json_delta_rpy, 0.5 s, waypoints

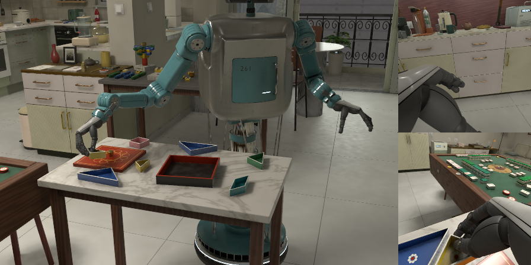R 259 -698 81, 53 7 -84, 10 -99 -2, 0, tips 15 41 125, 24 54 125, 6 56 125. L 350 358 107, 61 -10 -78, -31 -94 -13, 96, tips 15 12 123, 21 -106 124, 4 -106 125. Base. Camera 1835 -655 668, -92 22 -32, 24 97 -1

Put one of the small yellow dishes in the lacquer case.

{"right": {"position": {"x": 22.7, "y": 105.9, "z": 0.0}, "rotation": {"roll": 0.4, "pitch": -0.3, "yaw": 35.4}, "thumb": {"thumb_x": 1.2, "thumb_y": 10.2, "thumb_z": -3.4}, "index": {"index_x": -1.1, "index_y": -4.7, "index_z": -1.8}, "middle": {"middle_x": 0.3, "middle_y": -5.0, "middle_z": -2.8}}, "left": {"position": {"x": 0.0, "y": 0.1, "z": 0.0}}}
